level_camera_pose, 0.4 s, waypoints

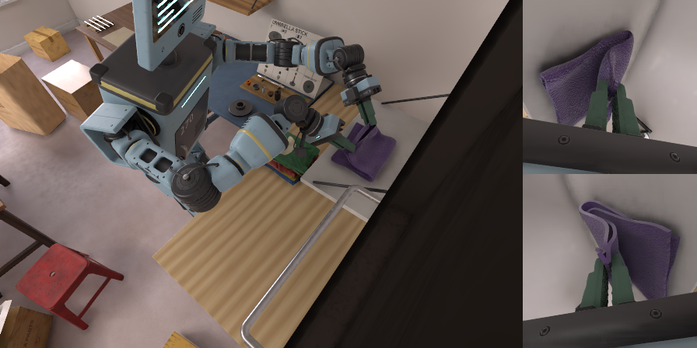R 224 631 536, 81 57 -16, -47 79 40, 6. L 308 636 641, 31 57 -76, 48 -79 -40, 8. Base. Camera 1854, -3 81 58, 100 4 0
R556658384581557484453579540006 L577659410531557424548421460008 B500500500

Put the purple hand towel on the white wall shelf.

R555659385581557485452578540007 L576660411530557424549422460006
